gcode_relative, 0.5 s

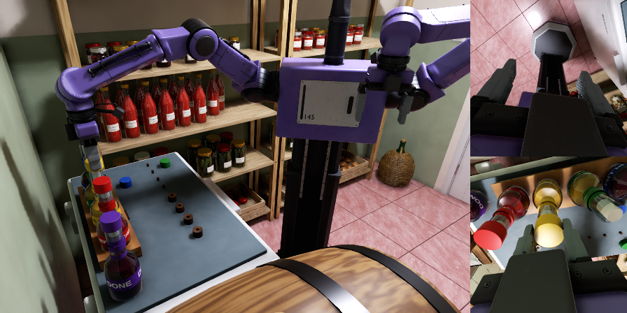R 462 -641 1111, 0 0 -100, -75 -66 0, 42. L 320 103 1239, 0 0 -100, 0 -100 0, 94. Base. Camera 1124 -123 1522, -87 -16 -47, -18 98 0

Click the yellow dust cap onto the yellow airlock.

T1 G91 G1 X0.0 Y0.0 Z0.0 A0.0 B0.0 C0.0 S20.4
